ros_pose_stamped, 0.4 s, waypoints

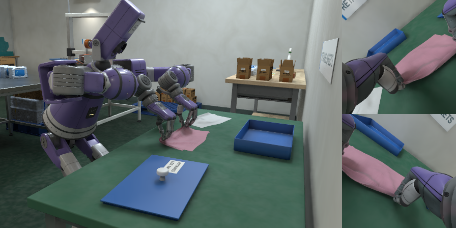R 529 -20 32, 6 1 -100, 99 16 6, 0, tips 15 31 124, 18 44 123, 4 44 124, -12 47 122. L 497 168 32, 5 1 -100, -98 -16 -5, 0, tips 16 -27 124, 19 -42 123, 5 -43 123, -12 -47 122. Base. Camera 1182 -864 386, -58 78 -24, 79 61 3
right_pose: {position: {x: 0.5290, y: -0.0197, z: 0.0321}, orientation: {x: 0.647, y: 0.762, z: 0.022, w: 0.019}}
right_gripper: {position: 0.0000}
right_thumb: {thumb_x: 0.0154, thumb_y: 0.0314, thumb_z: 0.1237}
right_index: {index_x: 0.0184, index_y: 0.0444, index_z: 0.1234}
right_middle: {middle_x: 0.0039, middle_y: 0.0435, middle_z: 0.1239}
right_ring: {ring_x: -0.0123, ring_y: 0.0468, ring_z: 0.1219}
left_pose: {position: {x: 0.4975, y: 0.1684, z: 0.0317}, orientation: {x: -0.763, y: 0.646, z: -0.017, w: 0.020}}
left_gripper: {position: 0.0000}
left_thumb: {thumb_x: 0.0155, thumb_y: -0.0275, thumb_z: 0.1237}
left_index: {index_x: 0.0186, index_y: -0.0422, index_z: 0.1225}
left_middle: {middle_x: 0.0047, middle_y: -0.0425, middle_z: 0.1230}
left_ring: {ring_x: -0.0123, ring_y: -0.0470, ring_z: 0.1219}
base: {forward: 0.0000, left: 0.0000, turn_left: 0.000}

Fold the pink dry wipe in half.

right_pose: {position: {x: 0.5245, y: -0.0201, z: 0.0202}, orientation: {x: 0.652, y: 0.758, z: 0.017, w: 0.018}}
right_thumb: {thumb_x: 0.0173, thumb_y: 0.0510, thumb_z: 0.1168}
right_index: {index_x: 0.0196, index_y: 0.0347, index_z: 0.1189}
right_middle: {middle_x: 0.0045, middle_y: 0.0404, middle_z: 0.1222}
right_ring: {ring_x: -0.0123, ring_y: 0.0476, ring_z: 0.1212}
left_pose: {position: {x: 0.4929, y: 0.1681, z: 0.0189}, orientation: {x: -0.763, y: 0.646, z: -0.016, w: 0.019}}
left_thumb: {thumb_x: 0.0167, thumb_y: -0.0450, thumb_z: 0.1185}
left_index: {index_x: 0.0195, index_y: -0.0348, index_z: 0.1193}
left_middle: {middle_x: 0.0048, middle_y: -0.0404, middle_z: 0.1218}
base: {forward: 0.0000, left: 0.0000, turn_left: -0.001}
